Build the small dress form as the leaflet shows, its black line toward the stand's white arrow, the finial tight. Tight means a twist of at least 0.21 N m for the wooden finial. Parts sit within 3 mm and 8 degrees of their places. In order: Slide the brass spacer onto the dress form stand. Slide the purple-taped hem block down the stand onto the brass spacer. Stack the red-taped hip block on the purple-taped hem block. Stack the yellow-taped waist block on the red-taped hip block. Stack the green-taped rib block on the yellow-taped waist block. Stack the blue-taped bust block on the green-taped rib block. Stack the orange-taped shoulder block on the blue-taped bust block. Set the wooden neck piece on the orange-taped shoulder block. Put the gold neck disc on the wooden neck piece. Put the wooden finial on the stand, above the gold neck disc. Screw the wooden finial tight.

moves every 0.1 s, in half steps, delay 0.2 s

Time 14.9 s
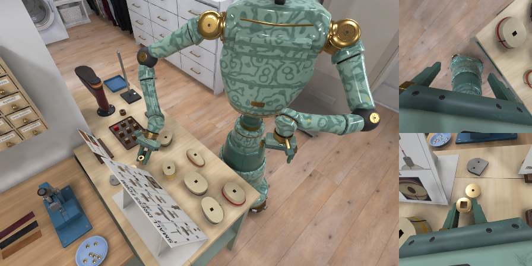C547 R425721409461570440416500554029e439623482 L577694390499600494402500521110e650642397

R474440594500536500500
R469448603499536502500
R471454604499536502500
R471456604500536500500
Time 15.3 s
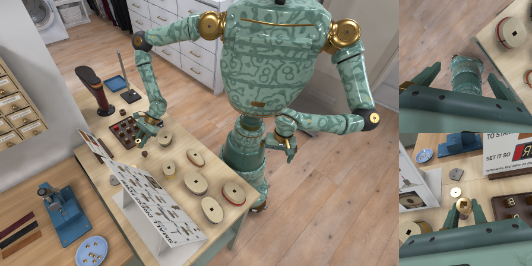C547 R420708427447570452432500574029e435609491 L577694390499600494402500521110e650642397

R471456607500534500500
R470456609499534502500
R470458609499536502500
R470458609500536500500
